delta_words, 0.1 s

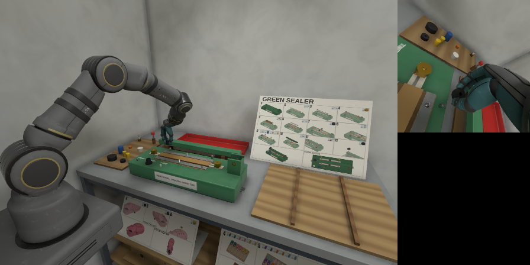R -148 344 834, 0 100 1, -68 -1 74, 17, tips 13 23 104, 20 53 105, 6 54 105. Base. Camera 437, -1 34 94, 100 3 0

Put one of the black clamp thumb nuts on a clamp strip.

R right 47 up 19 near 47 ccw 3 close 15t501511497i499494498m500495498 B500500500
